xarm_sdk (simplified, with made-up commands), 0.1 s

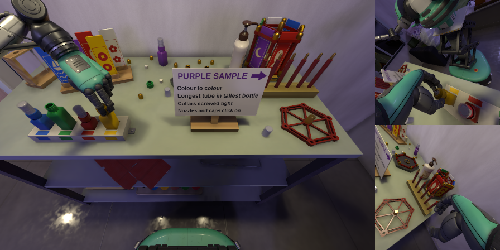R 539 -526 1050, -1 0 -100, 87 49 -1, 38, tips 15 20 124, 23 73 125, 6 73 125, -10 40 66, -21 39 60. L 469 240 915, 0 -1 -100, 59 81 -1, 21, tips 15 -29 124, 24 -65 125, 5 -65 125, -10 -42 57, -22 -42 52. Base. Head 0 40. Camera 172 0 1218, 61 0 -79, 0 -100 0
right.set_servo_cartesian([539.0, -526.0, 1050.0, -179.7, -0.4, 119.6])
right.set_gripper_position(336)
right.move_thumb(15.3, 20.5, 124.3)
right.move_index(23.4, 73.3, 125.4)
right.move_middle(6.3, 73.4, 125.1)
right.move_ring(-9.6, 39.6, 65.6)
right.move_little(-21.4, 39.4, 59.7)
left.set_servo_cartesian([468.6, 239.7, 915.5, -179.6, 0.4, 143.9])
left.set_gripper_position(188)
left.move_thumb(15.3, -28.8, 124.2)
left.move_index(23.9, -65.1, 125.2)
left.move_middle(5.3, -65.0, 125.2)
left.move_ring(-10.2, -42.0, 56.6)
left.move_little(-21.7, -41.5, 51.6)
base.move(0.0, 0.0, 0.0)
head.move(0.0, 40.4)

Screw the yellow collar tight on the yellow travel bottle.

right.set_servo_cartesian([538.5, -525.8, 1050.2, -179.7, -0.5, 119.6])
right.set_gripper_position(339)
right.move_thumb(15.3, 20.1, 123.9)
right.move_index(23.5, 73.6, 125.1)
right.move_middle(6.1, 73.0, 125.0)
right.move_ring(-9.7, 39.5, 65.7)
right.move_little(-21.1, 39.5, 59.0)
left.set_servo_cartesian([468.9, 240.8, 915.1, -180.0, 0.1, 140.4])
left.set_gripper_position(56)
left.move_thumb(15.5, -47.8, 118.3)
left.move_index(22.0, -55.3, 122.3)
left.move_middle(6.2, -56.5, 121.6)
left.move_ring(-10.4, -42.0, 56.5)
left.move_little(-21.6, -42.2, 50.8)
